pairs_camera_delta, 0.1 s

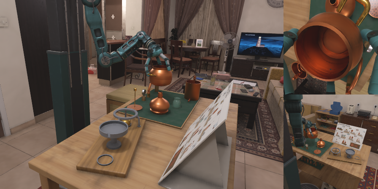R 106 -137 1123, 25 97 4, -65 14 74, 124, tips 0 -72 153, 60 35 152, -61 35 153. Base. Camera 453, 4 -94 -33

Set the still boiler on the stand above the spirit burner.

position x=-27 y=-2 z=-51 rotation rx=-0.5 ry=+9.0 rz=+3.1 grip=-15 thumb thumb_x=+0 thumb_y=+26 thumb_z=+1 index index_x=-37 index_y=-19 index_z=-3 middle middle_x=+37 middle_y=-20 middle_z=-2 | base forward=+0 left=+0 turn_left=+0.0
